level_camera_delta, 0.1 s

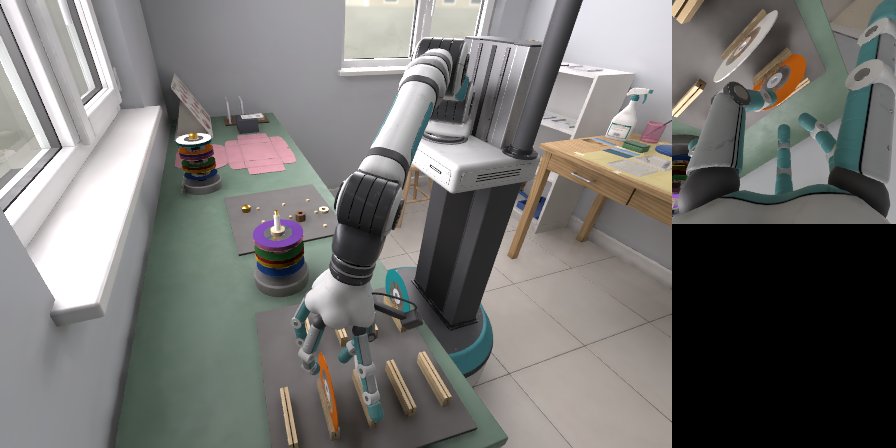R -6 451 330, -20 97 -16, -94 -24 -24, 39, tips 0 -28 146, 109 -35 132, 17 22 146, -16 22 147, -113 -37 129. Base. Camera 606, 1 54 84, 100 -2 0

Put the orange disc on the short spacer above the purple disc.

R501516501500500500492t500504500i503499496m497496500r503496500l500500500 B500500500
